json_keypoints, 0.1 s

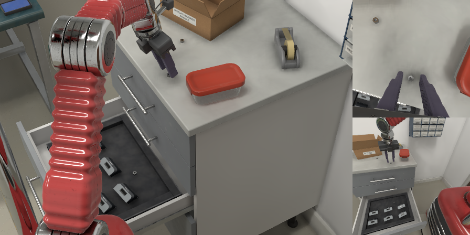R 429 539 454, 30 8 -95, 26 -97 0, 36. Camera 25 -637 1506, 24 66 -71, 93 -37 -3
{"arm": {"points": [393.4, 528.4, 568.0, 421.9, 565.8, 454.0, 436.6, 511.3, 453.8]}}

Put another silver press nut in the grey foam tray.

{"arm": {"points": [396.4, 529.7, 562.8, 426.9, 560.3, 448.9, 437.9, 519.4, 448.7]}}
